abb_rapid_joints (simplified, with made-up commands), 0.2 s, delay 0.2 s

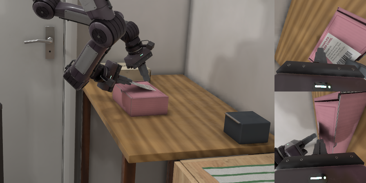R joints 31 11 -115 67 72 -44 -32, 466 1 107, 94 8 -33, -34 7 -94, 0. L joints 30 13 -53 73 -29 -58 4, 557 9 112, 42 -8 -91, -89 -25 -38, 0. Torso joints 947. Base. Camera -451 -1490 581, 52 81 -28, 85 -53 6
T_ROB_R: MoveAbsJ [30.5,11.3,-114.7,67.5,71.8,-44.3,-31.5], v10, fine, tool0;
T_ROB_R: g_MoveTo 0.0;
T_ROB_L: MoveAbsJ [30.1,12.8,-53.1,72.7,-28.8,-58.3,3.8], v10, fine, tool0;
T_ROB_L: g_MoveTo 0.0;
Set_torso [946.8];
Set_base [0.0,0.0,0.0];

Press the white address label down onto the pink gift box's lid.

T_ROB_R: MoveAbsJ [29.9,10.1,-116.2,64.4,71.3,-44.5,-28.8], v80, fine, tool0;
T_ROB_R: g_MoveTo 0.2;
T_ROB_L: MoveAbsJ [30.8,10.1,-56.6,69.8,-25.2,-58.0,3.6], v80, fine, tool0;
Set_base [0.0,0.1,0.0];
